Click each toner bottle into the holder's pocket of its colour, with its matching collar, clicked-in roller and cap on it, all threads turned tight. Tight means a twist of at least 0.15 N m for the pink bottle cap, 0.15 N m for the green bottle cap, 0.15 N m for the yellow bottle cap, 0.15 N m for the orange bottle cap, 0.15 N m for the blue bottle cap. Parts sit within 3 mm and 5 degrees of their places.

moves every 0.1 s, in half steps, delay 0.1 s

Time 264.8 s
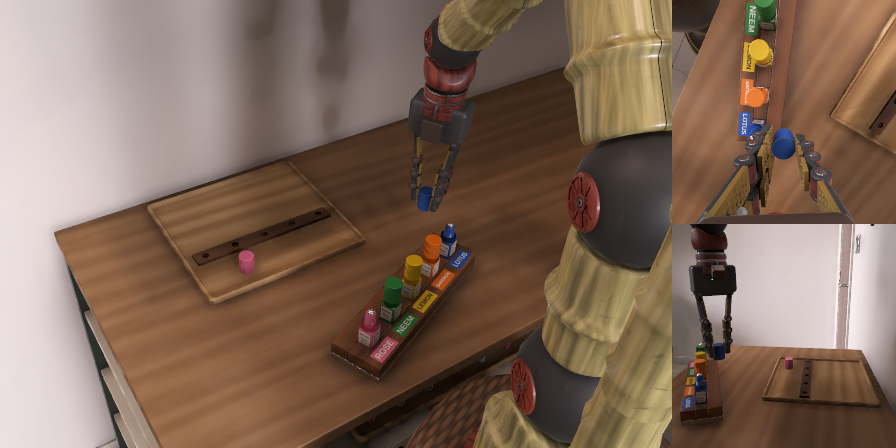C540 R550677481499600500405499531025e563544398

R548518486500458497500
R524522494500478497500
R507516498
hold
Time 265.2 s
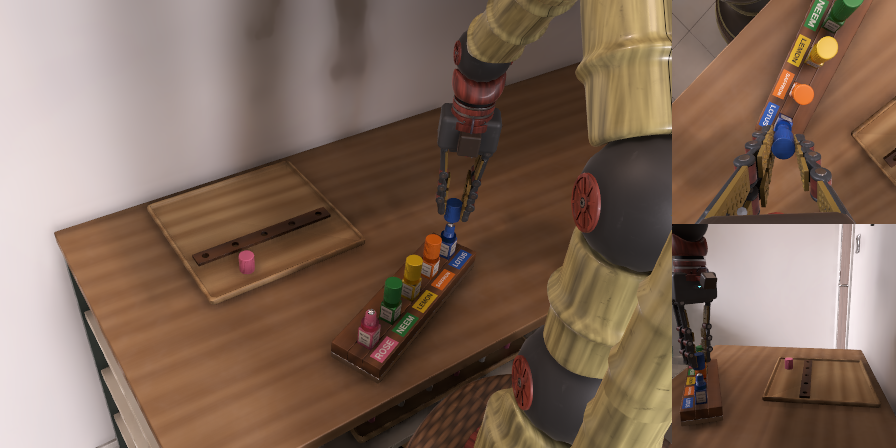C540 R557681479500600499401500511025e565545399

R500496497
hold
hold
hold
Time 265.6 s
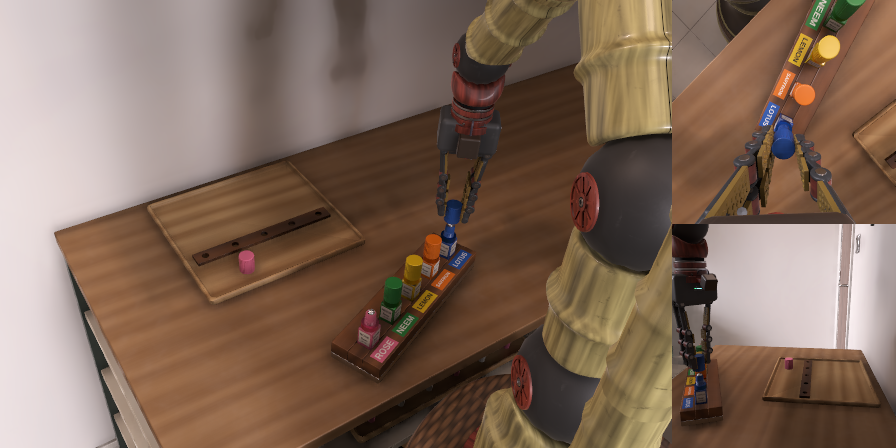C540 R557681479500600500401500511025e565545399

R501498498
R503502497
R503506497
R500508497
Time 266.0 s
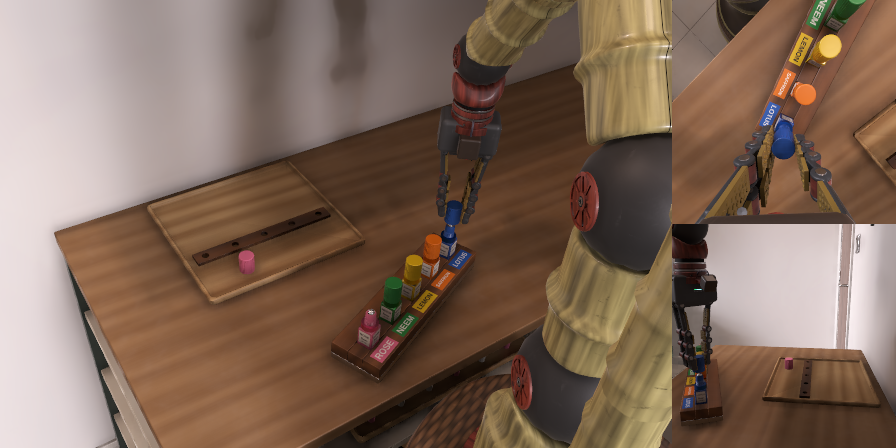C540 R557682479500600500401500511025e565545399

R500508497
R500508497
R501508496
R500508497
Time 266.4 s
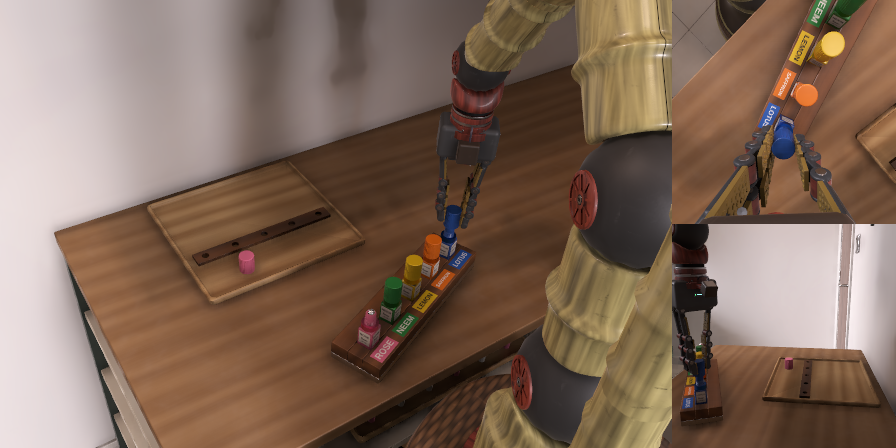C540 R557684479500600500401500511025e564546401

R500508497
R500508497
R500508497
R501508496
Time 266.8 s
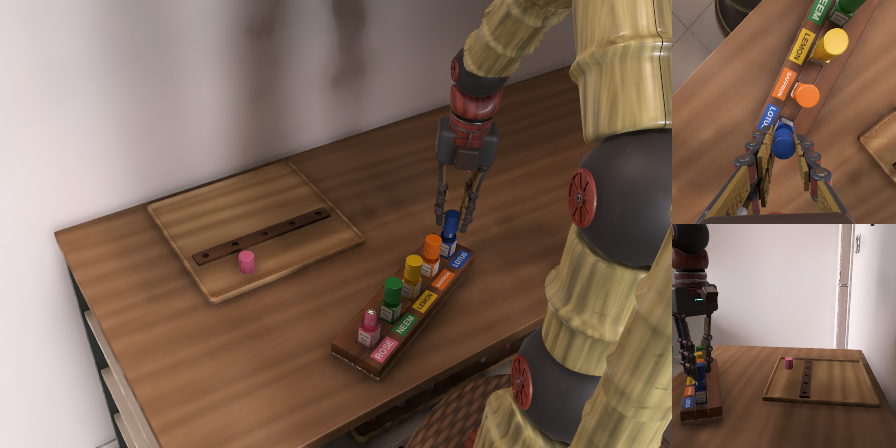C540 R557687479500600500401500511025e564547402

R503508497
R501504498
hold
hold
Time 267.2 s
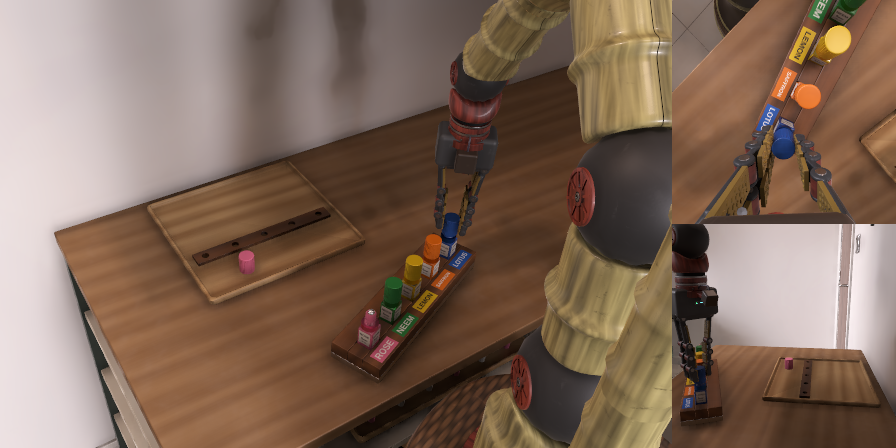C540 R557688479500600500401500511025e564547403

R503502497500546500500
R501502496500592500500
R501502496500610500500
R501502496500612500500
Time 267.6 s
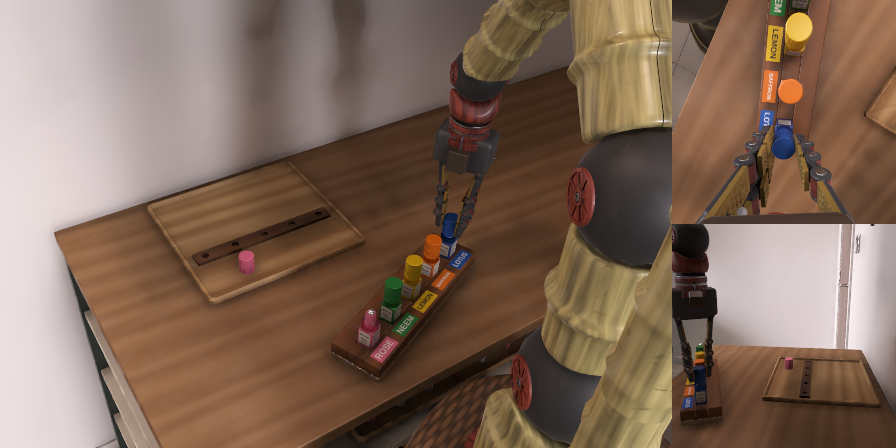C540 R557688479500600500414500551025e564547403

R501502496500614500500
R501500496500614500500
R501500496500614500500
R500500497500614500500
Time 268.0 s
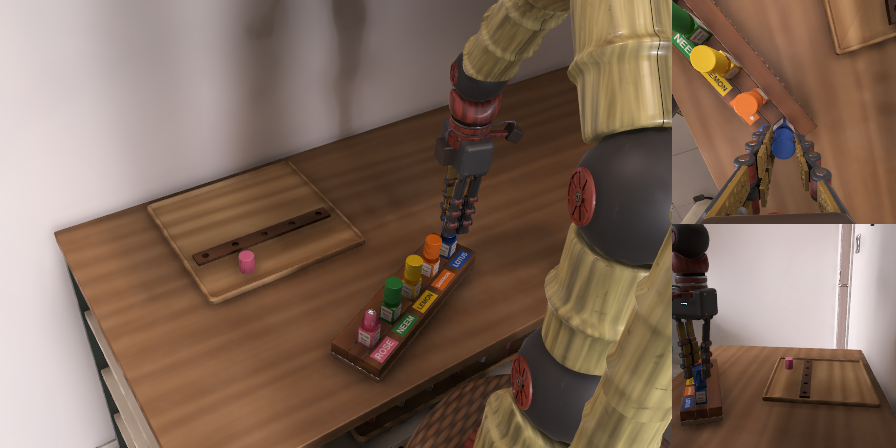C540 R557688479500600500480500598025e564547403

R500500497500612500500
R500500497502612501500
R500500497502614501500
R500500497500614500500
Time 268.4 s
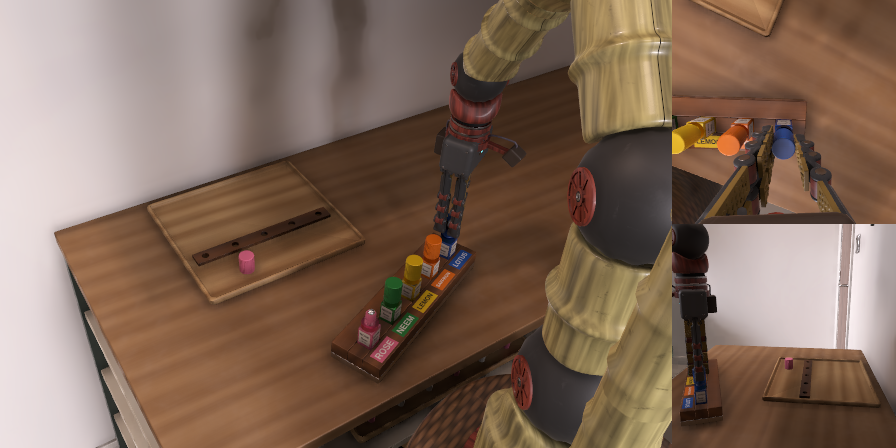C540 R557689479500600500567500574025e564548403

R500500497500614500500
R500500497502614501500
R500500497502612501500
R500500497500612500500
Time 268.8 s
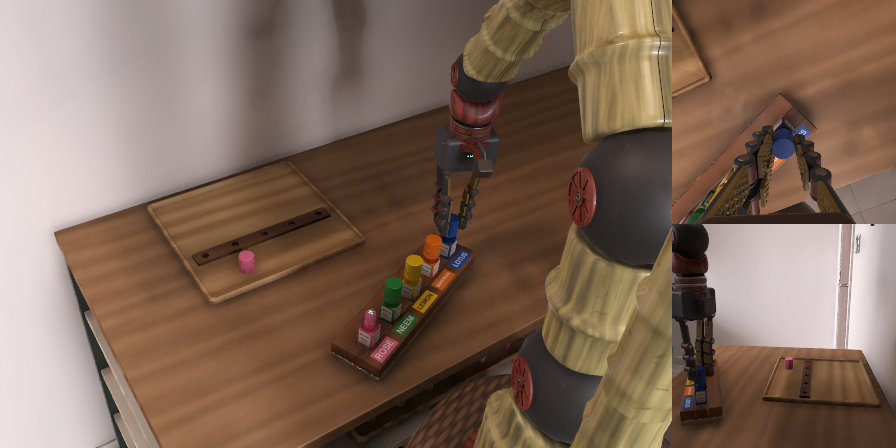C540 R557689479500600500599500511025e564548403

R500500497500614500500
R500500497500614500500
R500500497500614500500
R500500497502614501500
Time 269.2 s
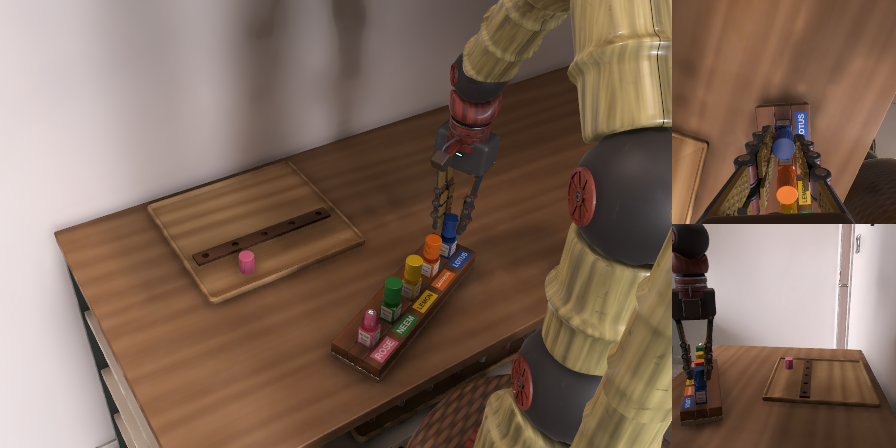C540 R557689479500600499567499426025e564548403

R500500497502612501500
R501500498500612500500
R501500498500614500500
R501500498500614500500
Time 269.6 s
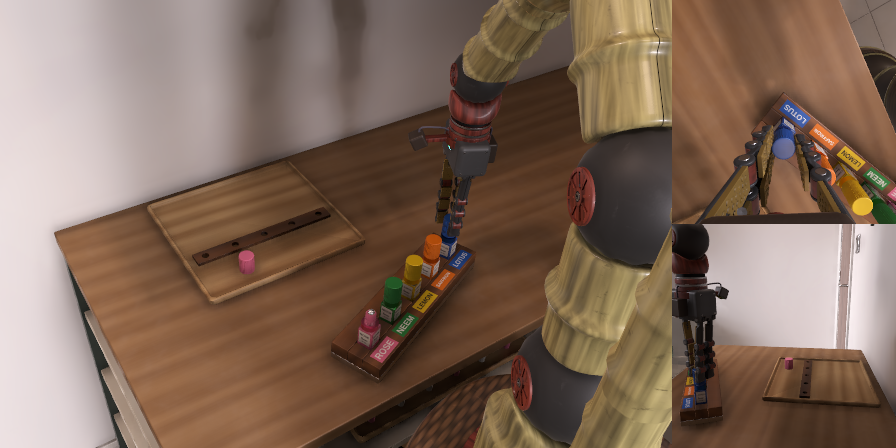C540 R557689479500600499502499400025e564548403

R501500498500614500500
R501500498500614500500
R501500498500612500500
R501500498500604500510
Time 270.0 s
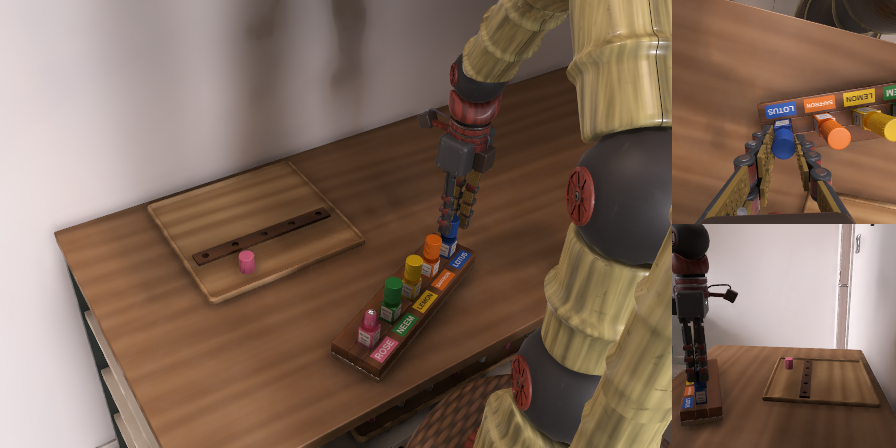C540 R557689479500600499427500432025e564548404

R501500498500568500509
hold
hold
hold
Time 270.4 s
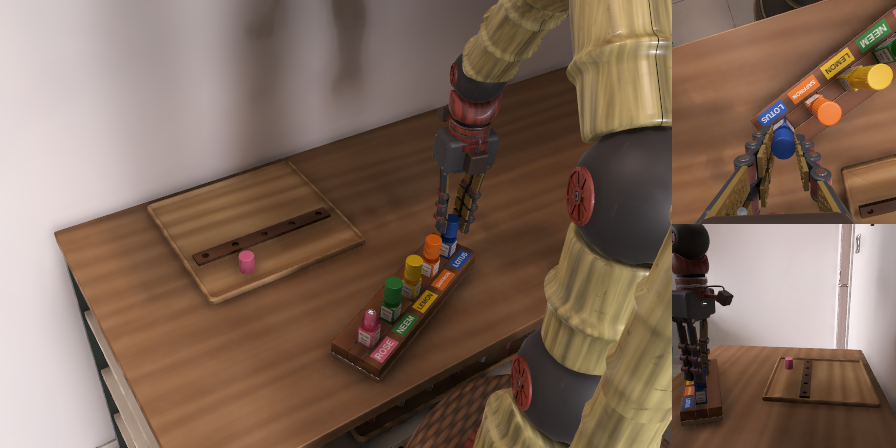C540 R557689479500600499406500466025e564548404

hold
R500496497502494501500
R500494494502454501500
R501496496501412498500
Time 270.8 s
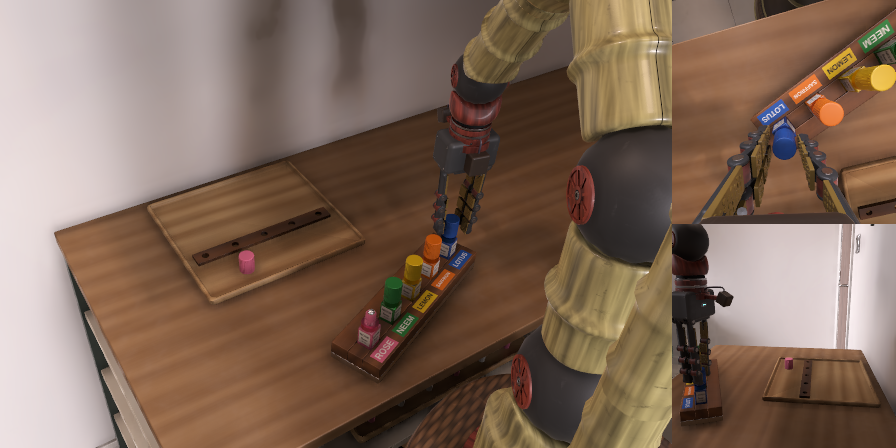C540 R557689479500600500408500460034e564548404

R500496497501392498500
R498498499500388500500
R501496498500388500500
R503496497500388500500
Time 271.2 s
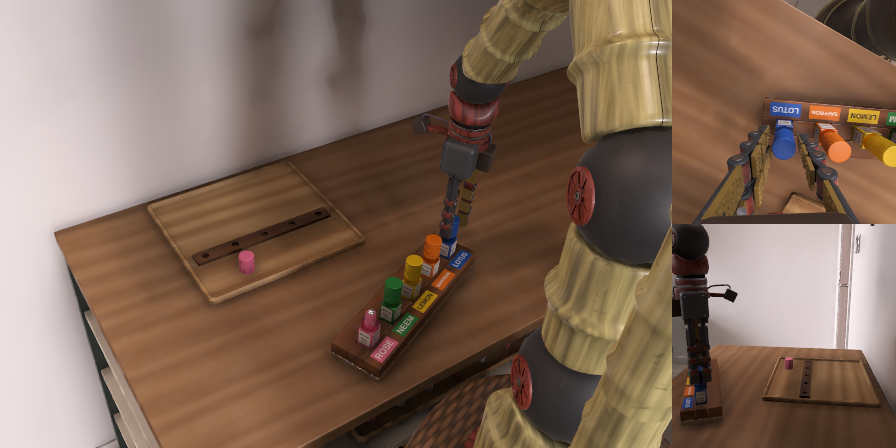C540 R557689479500600500464500407034e564548403

R501496496500388500500
R500496497500388500500
R500496497500388500500
R500498497500388500500
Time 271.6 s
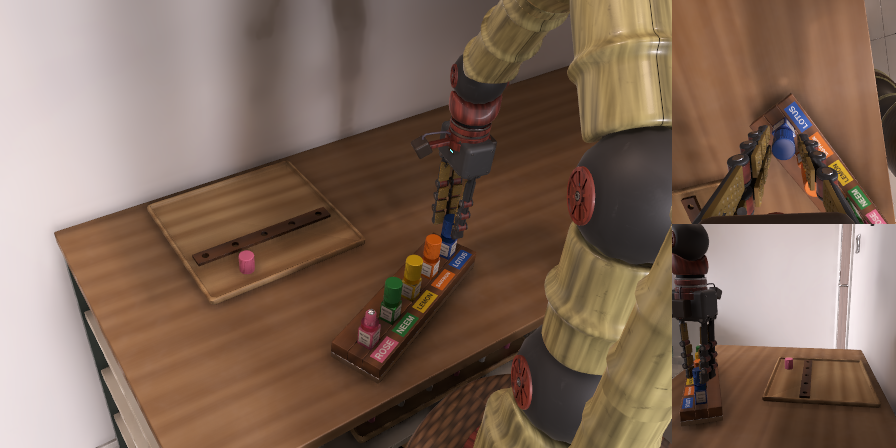C540 R557689479500600500545500411034e564548403

R500498497500388500500
R501496498500388500500
R501496498500388500500
R500496497502388501500
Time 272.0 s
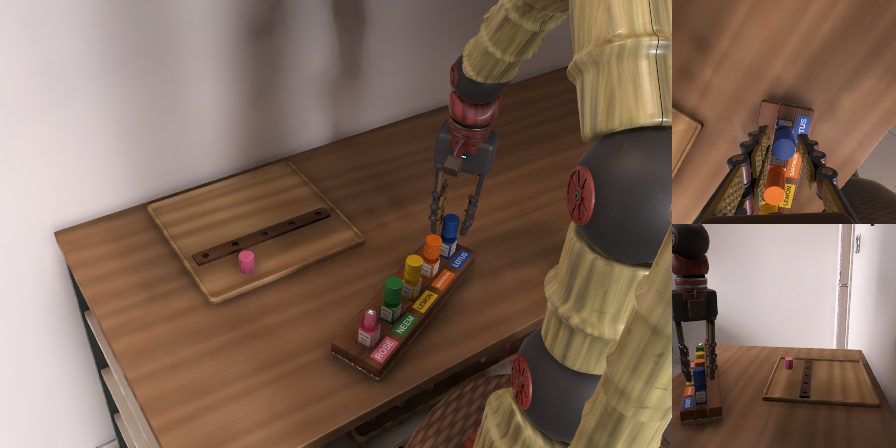C540 R557689479500600499596500474034e564548404

R500498497502388501500
R501496498501388498500
R501496498501388498500
R500496497500388500500
